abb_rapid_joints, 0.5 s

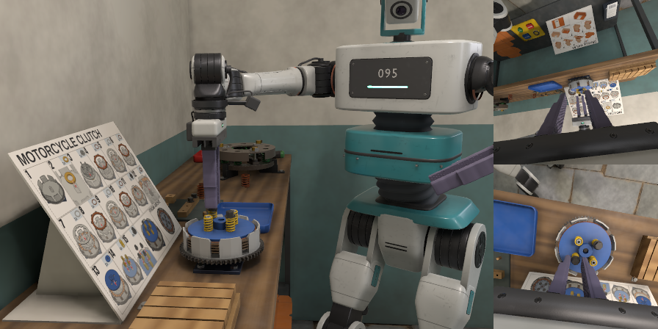R joints 87 24 -78 65 -97 99 -84, 580 -174 939, 0 0 -100, 83 56 0, 24. L joints 4 47 16 121 101 -82 -41, 415 216 997, 33 -80 -50, 92 38 0, 40. Torso joints 342. Base. Camera 1229 463 1196, -75 -63 -20, -64 77 -2
T_ROB_R: MoveAbsJ [87.1,24.2,-78.1,65.4,-97.3,98.6,-84.0], vmax, fine, tool0;
T_ROB_R: g_MoveTo 23.8;
T_ROB_L: MoveAbsJ [4.2,46.7,16.2,120.9,100.6,-82.3,-40.6], vmax, fine, tool0;
T_ROB_L: g_MoveTo 40.3;
Set_torso [342.1];
Set_base [0.0,0.0,0.0];

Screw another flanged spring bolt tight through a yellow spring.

T_ROB_R: MoveAbsJ [87.7,24.2,-79.6,65.4,-96.4,97.9,-125.1], vmax, fine, tool0;
T_ROB_R: g_MoveTo 0.0;
